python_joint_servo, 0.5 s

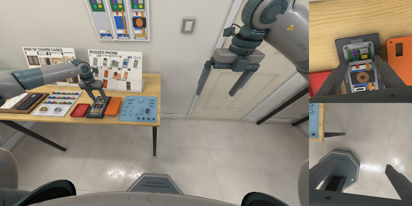R joints 91 46 -59 123 -71 115 -98, 467 -234 1088, 0 0 -100, 0 -100 0, 128. L joints 87 58 -97 92 -92 81 -145, 620 419 839, 0 0 -100, 0 -100 0, 70. Torso joints 659. Base. Camera 134 5 1382, 66 3 -75, 5 -100 0
right.servo_j([1.586, 0.802, -1.038, 2.150, -1.245, 2.009, -1.717])
right.gripper.move(0.128)
left.servo_j([1.517, 1.005, -1.691, 1.613, -1.606, 1.406, -2.530])
left.gripper.move(0.070)
torso.move(0.659)
base.move(0.000, 0.000, 0.000)

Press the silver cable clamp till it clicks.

left.servo_j([1.529, 1.022, -1.685, 1.644, -1.603, 1.422, -2.518])
left.gripper.move(0.061)
